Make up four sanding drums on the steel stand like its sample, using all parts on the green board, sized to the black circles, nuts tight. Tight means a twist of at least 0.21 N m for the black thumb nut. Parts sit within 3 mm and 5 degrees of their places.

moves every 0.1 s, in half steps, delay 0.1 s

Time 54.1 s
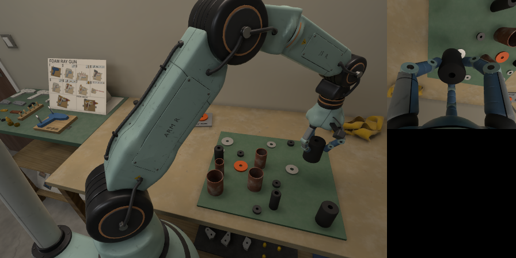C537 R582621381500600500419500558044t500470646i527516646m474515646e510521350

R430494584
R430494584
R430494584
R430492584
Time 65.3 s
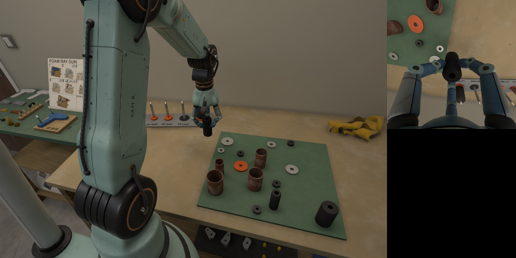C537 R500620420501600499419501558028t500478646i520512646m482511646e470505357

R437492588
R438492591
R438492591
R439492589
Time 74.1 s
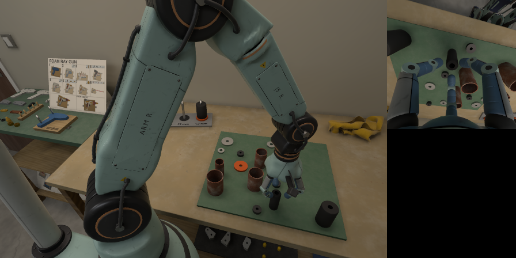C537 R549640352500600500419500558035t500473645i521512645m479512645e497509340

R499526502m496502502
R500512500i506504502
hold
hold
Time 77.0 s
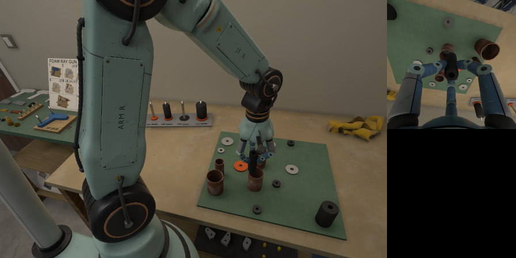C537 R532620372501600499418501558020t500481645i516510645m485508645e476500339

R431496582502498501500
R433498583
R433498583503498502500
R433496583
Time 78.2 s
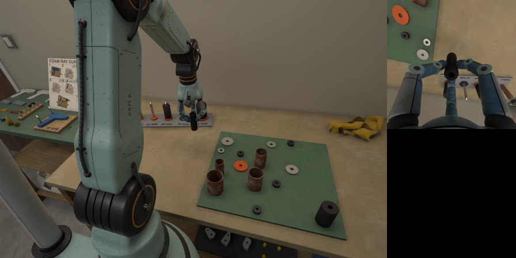C537 R486617425501600499416501555020t500481645i516509645m485508645e466504356

R431496582502498504500
R434498581
R434496581502498501500
R433496583
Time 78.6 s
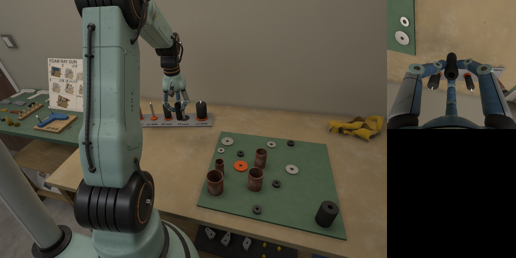C537 R471616443500600499416500554020t500481645i516509645m485508645e463509367

R431496582502498501500
R434496581
R434496581
R434496581502498501500
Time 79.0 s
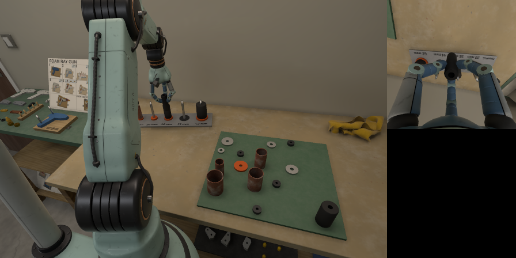C537 R456615461500600499415500552020t500481645i516509645m485508645e457518379

R432496580
R435496580
R441496574
R450498563502498501500
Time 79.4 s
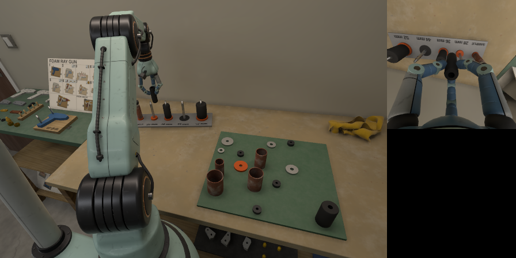C537 R441614479500600499414500552020t500481645i516509645m486508645e450532393

R463498545
R476498528
R490498513
R498500503
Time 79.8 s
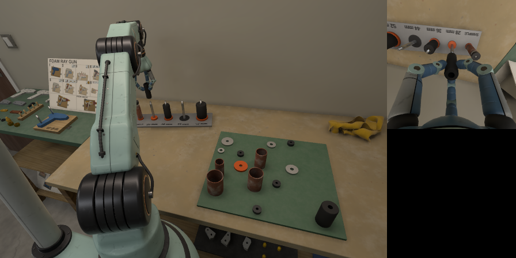C537 R433614487500600500414500551020t500481645i516509645m486508645e445546401

hold
hold
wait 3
R499516502
R499530502
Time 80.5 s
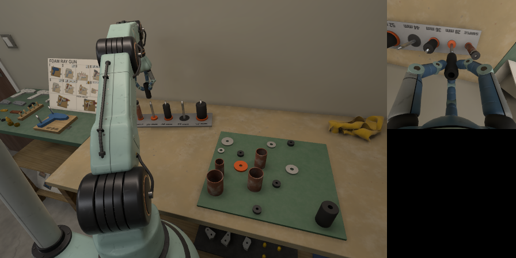C537 R433614487500600500414500551020t500481645i516509645m486508645e445547401

R502528501
R502520501
R500518500
R498520499
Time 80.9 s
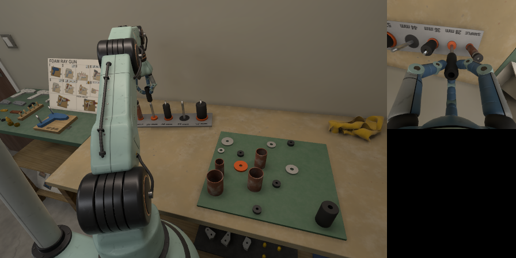C537 R433619488500600500414500551020t500481645i516509645m486508645e445548402

R498522499
R500526500
R500542500
R500558500t500519490i477486485m523488485
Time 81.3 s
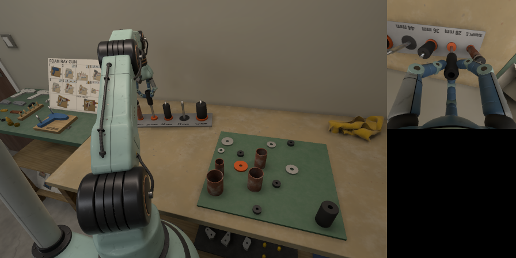C537 R433624487500600500414500551021t500481645i517510645m485508645e445549402

R500566500
R500570500
R500554500
R500536500
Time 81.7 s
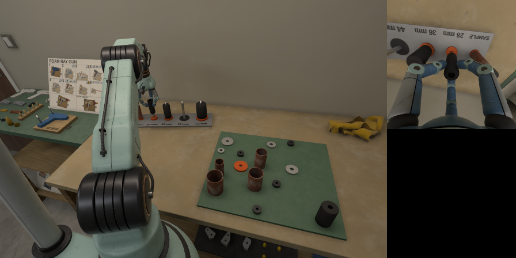C537 R433638488500600500414500551021t500481645i516510645m485508645e445553404

R501522498
R499512497
hold
hold
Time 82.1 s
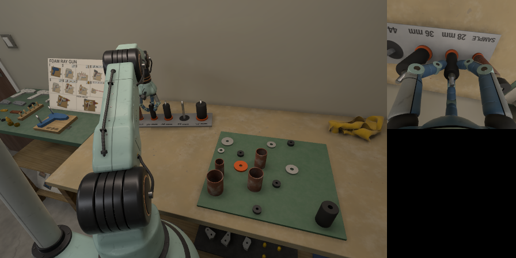C537 R433644488500600500414500551021t500481645i516511645m485508645e445556405

Rt500514493i483488489m519490489
Rt500505498i494496497m507497497
R500498500t500499500i501500500m499500500
R500494500t500497500i503501500m498501500
R500486500t500495500i504502500m496502500
R500474500t500489500i509504500m490506500
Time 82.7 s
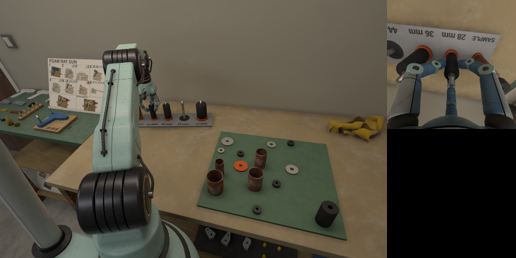C537 R433643487500600500414500551027t500478646i518512646m482509646e445556405

R500456500t500491501m490507501
R502440497m493505501
R513430480i503501501
R529432459500502500500
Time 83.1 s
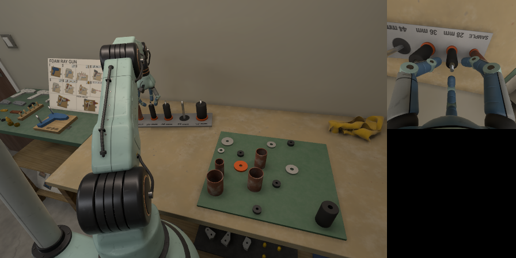C537 R434633487500600500414500551046t500469646i526516646m473516647e445551403

R549456436
R558488421498504499500
R562502414498504499500
R564506415498504499500
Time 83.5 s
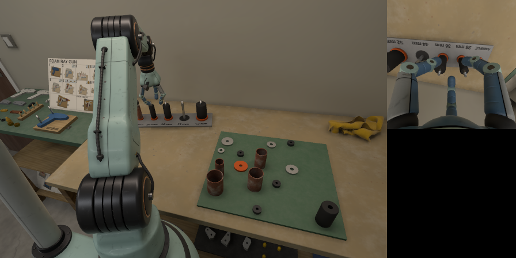C537 R445626472500600501415500553047t500469646i527516647m473516647e451533393

R565508413498504499500
R563508412497504501500
R563508412497504501500
R564508415498506499500
